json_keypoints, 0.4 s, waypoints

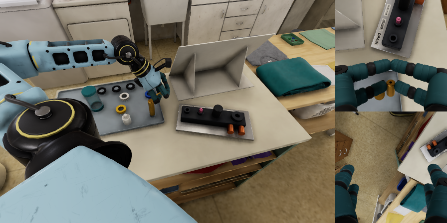R 541 -179 488, 0 0 -100, 0 100 0, 112, tips 19 -66 131, 19 66 131, -19 66 131, -19 -66 131. L 393 366 161, 41 -31 -86, -59 -80 1, 0, tips 18 6 108, 19 -7 109, -19 -13 108, -19 12 109. Base. Head 46 52. Camera 105 56 598, 43 44 -79, 72 -69 0
{"right": {"points": [540.8, -178.4, 608.1, 540.7, -244.4, 488.2, 540.7, -112.7, 488.1], "thumb": [18.6, -65.8, 131.2], "index": [18.6, 65.7, 131.2], "middle": [-18.6, 65.7, 131.2], "ring": [-18.6, -65.7, 131.2]}, "left": {"points": [343.6, 403.1, 263.4, 387.1, 357.6, 160.8, 399.0, 373.7, 160.6], "thumb": [18.5, 5.9, 108.5], "index": [18.6, -7.3, 108.5], "middle": [-18.6, -13.1, 108.5], "ring": [-18.6, 12.3, 108.5]}, "base": [0.0, 0.0, 0.000], "head": [0.806, 0.907]}

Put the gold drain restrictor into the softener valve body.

{"right": {"points": [540.9, -178.4, 607.9, 540.7, -244.3, 488.0, 540.7, -112.6, 487.9]}, "left": {"points": [360.5, 374.3, 199.5, 447.1, 314.6, 140.8, 456.8, 332.1, 140.7], "thumb": [18.5, 4.6, 107.0], "index": [18.6, -5.8, 107.7], "middle": [-18.6, -10.1, 106.7], "ring": [-18.6, 9.4, 106.8]}, "base": [0.1, -0.1, 0.000], "head": [0.804, 0.907]}
